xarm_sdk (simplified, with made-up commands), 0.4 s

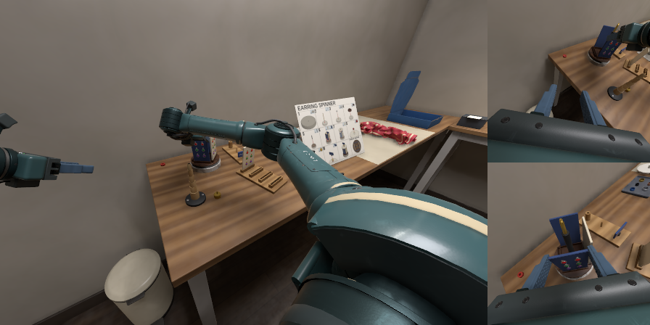R 668 -381 1016, 52 -62 -59, -76 -65 1, 69. L 669 -24 1041, 40 -72 -57, -87 -49 0, 45. Base. Head -45 31. Camera 93 -64 1281, 61 -61 -51, -71 -70 0
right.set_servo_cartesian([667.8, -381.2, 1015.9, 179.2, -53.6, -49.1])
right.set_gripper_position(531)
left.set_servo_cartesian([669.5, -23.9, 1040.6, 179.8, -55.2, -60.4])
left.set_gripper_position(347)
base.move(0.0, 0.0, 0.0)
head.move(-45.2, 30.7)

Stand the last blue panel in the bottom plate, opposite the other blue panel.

right.set_servo_cartesian([657.7, -392.4, 1016.0, 179.2, -53.6, -33.7])
right.set_gripper_position(454)
left.set_servo_cartesian([669.5, -23.8, 1040.5, 179.8, -55.2, -60.4])
base.move(0.0, 0.1, 0.0)
head.move(-45.1, 30.7)
